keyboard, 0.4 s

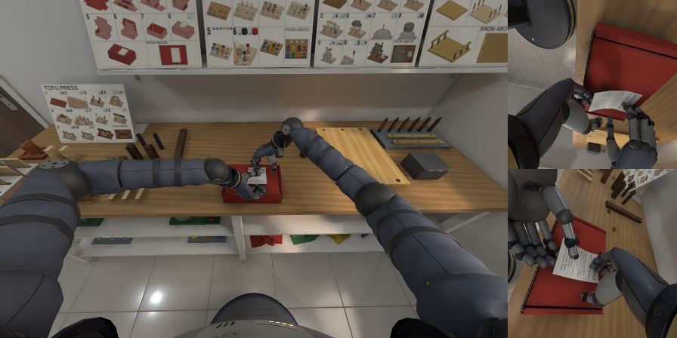R 47 537 481, 12 99 -8, -94 14 32, 50, tips 15 14 124, 21 79 125, 4 79 125, -12 80 121, -28 82 109. L 14 517 410, 68 31 66, 1 -91 41, 32, tips 15 -24 124, 21 -69 126, 4 -74 126, -13 -70 121, -28 -71 109. Base. Head 0 48. Camera 1471, 0 74 67, 100 0 0

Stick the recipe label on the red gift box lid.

R> z6 L> x1 middle 0 4 0
